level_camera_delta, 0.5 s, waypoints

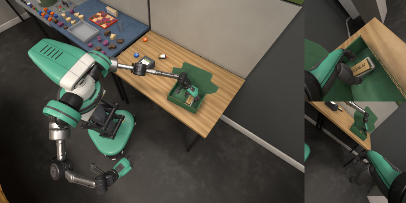R -189 973 118, 11 99 10, 64 -15 75, 47, tips 15 16 125, 23 78 125, 6 78 125, -10 40 66, -21 39 60. L 264 1074 611, 2 100 5, -84 -1 54, 62, tips 15 -8 124, 24 -85 125, 6 -85 125, -10 -40 65, -21 -39 60. Base. Camera 1124, -3 88 48, 100 4 0

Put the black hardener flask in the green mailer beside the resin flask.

R500500500500500500501t500500500m500500500r500500500l500500500 L456433520500481500499t500500500i500499500m500500500r500501500l500500499 B500500500
